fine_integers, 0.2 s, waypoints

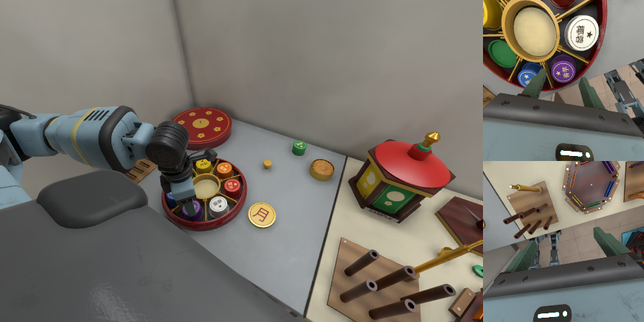R 389 -290 282, 1 1 -100, 0 -100 -1, 110. L 328 329 79, 1 1 -100, -57 -82 -1, 64. Base. Head 34 46. Camera 168 45 541, 57 39 -72, 56 -83 0
38947,-29012,28192,-31353,-13,-115,11000,32794,32887,7922,-29914,9361,-72,6405,0,0,0,5966,8039

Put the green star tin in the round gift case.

38925,-29005,28187,-31353,-14,-117,11000,32791,32886,7906,-29913,9335,-57,6405,52,156,-297,5945,8034
